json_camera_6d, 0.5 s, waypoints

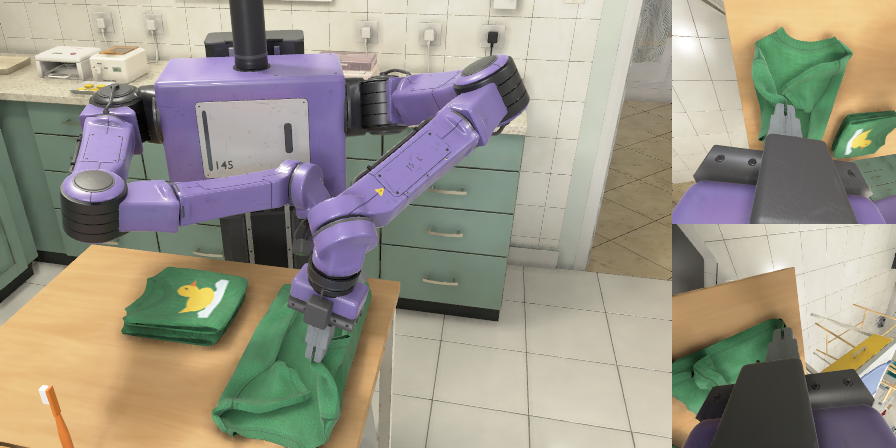R 41 97 1149, 51 80 32, 83 -36 -43, 2. L -27 178 892, -17 83 53, -92 -33 22, 3. Base. Camera 1504, -2 -87 -49
{"right": {"position": [0.041, 0.097, 1.149], "rotation": [0.233, -0.482, 0.845, 0.829, -0.357, -0.432], "gripper": 0.002}, "left": {"position": [-0.027, 0.178, 0.892], "rotation": [-0.357, 0.453, -0.817, -0.918, -0.331, 0.218], "gripper": 0.003}, "base": [0.000, 0.000, 0.000]}

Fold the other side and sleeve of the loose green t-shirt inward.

{"right": {"position": [0.026, 0.101, 1.155], "rotation": [0.233, -0.482, 0.845, 0.758, -0.455, -0.468], "gripper": 0.000}, "left": {"position": [-0.062, 0.185, 0.906], "rotation": [-0.424, 0.431, -0.796, -0.904, -0.148, 0.402], "gripper": 0.000}, "base": [0.000, 0.000, 0.000]}
